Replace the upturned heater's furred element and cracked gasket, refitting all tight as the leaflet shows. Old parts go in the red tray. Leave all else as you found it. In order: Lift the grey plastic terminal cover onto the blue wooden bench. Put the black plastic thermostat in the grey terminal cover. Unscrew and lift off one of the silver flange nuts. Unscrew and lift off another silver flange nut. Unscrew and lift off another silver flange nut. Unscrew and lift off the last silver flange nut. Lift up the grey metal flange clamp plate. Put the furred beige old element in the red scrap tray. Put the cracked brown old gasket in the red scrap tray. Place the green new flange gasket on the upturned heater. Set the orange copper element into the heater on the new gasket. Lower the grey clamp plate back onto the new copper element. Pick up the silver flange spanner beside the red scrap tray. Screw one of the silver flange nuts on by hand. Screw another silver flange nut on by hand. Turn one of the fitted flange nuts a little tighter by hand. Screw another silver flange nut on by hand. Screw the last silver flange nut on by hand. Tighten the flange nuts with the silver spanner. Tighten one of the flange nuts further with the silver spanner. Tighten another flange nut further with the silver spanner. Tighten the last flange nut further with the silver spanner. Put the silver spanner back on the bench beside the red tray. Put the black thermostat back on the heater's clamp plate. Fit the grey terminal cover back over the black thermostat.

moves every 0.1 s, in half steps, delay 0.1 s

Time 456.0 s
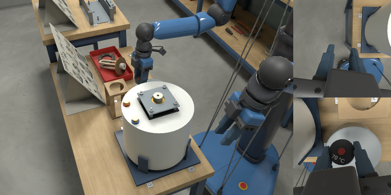C544 R495700484490599488447505585042e575638518 L553655371463593491477500597030e631637420

R511394446480484520500
R517402432478484522500
R522414419478484522500
R526428407481484524500
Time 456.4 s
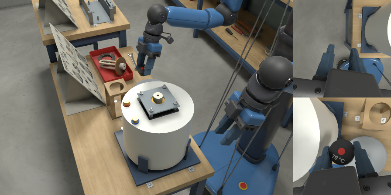C544 R498677471476593471437508577042e583639520 L553655371463593491477500597030e631637420

R530442397481484524500
R534456391481486524500
R534468389483486524500
R532474393483488524500
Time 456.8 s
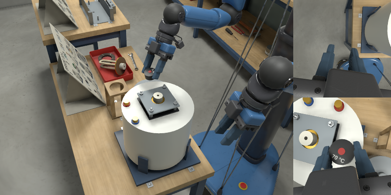C544 R505665448464582456427505569042e587639521 L553655371463593491477500597030e631637420

R528478405484488522500
R523492433490492516500
R513502460494496508500
R506504482
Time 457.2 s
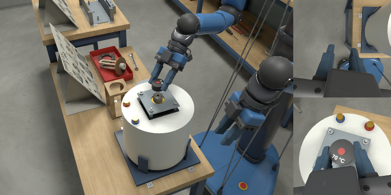C544 R511662430456572447422500563042e587639521 L553655371463593491477500597030e631637420

hold
hold
hold
R500502500
R498506500
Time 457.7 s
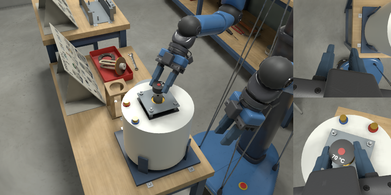C544 R511663429456572446422500563042e587639520 L553655371463593491477500597030e631637420

R498508502
R500510502498500500500
R500510500
R500510500
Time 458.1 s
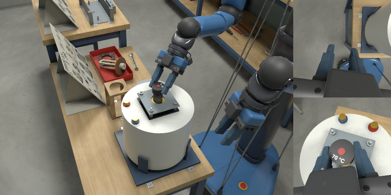C544 R511665429456571445422500563042e587639521 L553655371463593491477500597030e631637420

R500510500
R500510500
R500510500
R500510500
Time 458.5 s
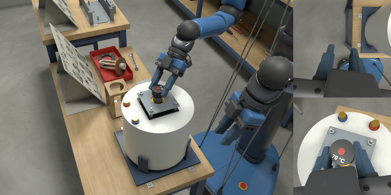C544 R511667429456571445422500563042e587639521 L553655371463593491477500597030e631637420

R500510500
R502508500
R502506500
hold
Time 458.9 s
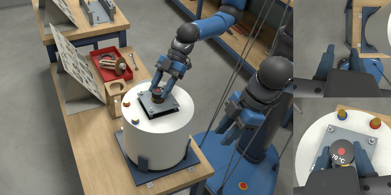C544 R511669429456571445422500563042e588639521 L553655371463593491477500597030e631637420

R500502502
hold
hold
R500502500500500500516
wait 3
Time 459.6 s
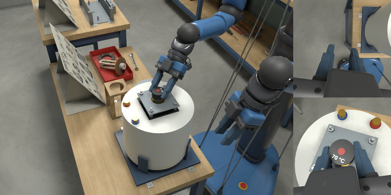C544 R511669429456571445422500563042e588639522 L553655371463593491477500597030e631637420

hold
hold
R506490508
R516472522
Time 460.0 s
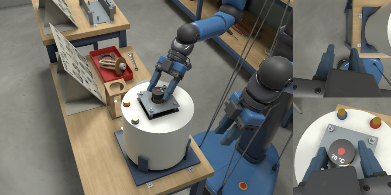C544 R511670429456571445422500563058e588639522 L553655371463593491477500597030e631637420

R521466536502502498508
R515478546502504498500
R503494566502508496500
R496502596506514490500
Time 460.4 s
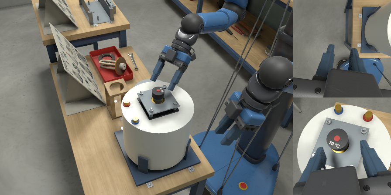C544 R514664438456572447424501564066e592639526 L553655371463593491477500597030e631637420

R494518612508516488500
R492540614508516490500
R492560610508518490500
R494576600508522490500
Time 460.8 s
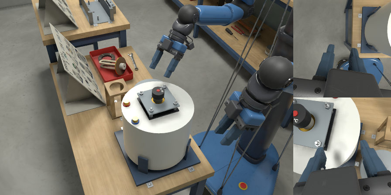C544 R513670462456578456432503573066e602638532 L553655371463593491477500597030e631637420

R496588592510524490500
R496596584510524490500
R496602580510524492500
R496604576510524494500
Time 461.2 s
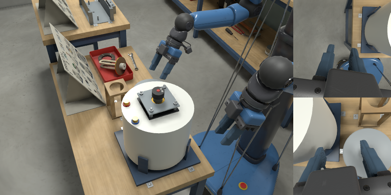C544 R512690482457584468446504584066e610636532 L553655371463593491477500597030e631637420

R498602572510522494500
R497594566508518494500
R497568548506514496500
R498530522
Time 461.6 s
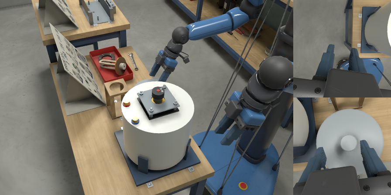C544 R511711497457588480459501591066e611636529 L553655371463593491477500597030e631637420

hold
R500500500
hold
R494512498500500500496
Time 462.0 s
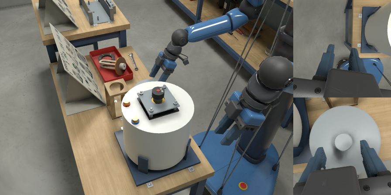C544 R511713498457588481461500592066e610636528 L553655371463593491477500597030e631637420

R486536496
R480548494
R478546492
R484534492
